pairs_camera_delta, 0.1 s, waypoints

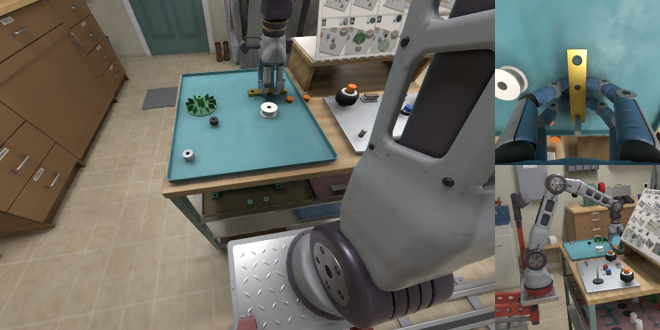R 67 -249 543, 0 58 81, -16 -80 58, 23, tips 18 -19 147, 18 20 147, -18 20 146, -18 -21 147. Base. Camera 317, 0 -58 -81

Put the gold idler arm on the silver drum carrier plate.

position x=+0 y=+1 z=+1 rotation rx=+0.2 ry=+0.0 rz=-0.8 grip=-16 thumb thumb_x=+0 thumb_y=+9 thumb_z=-3 index index_x=+0 index_y=-13 index_z=-5 middle middle_x=+0 middle_y=-12 middle_z=-4 ring ring_x=+0 ring_y=+12 ring_z=-4 | base forward=+0 left=+0 turn_left=+0.0
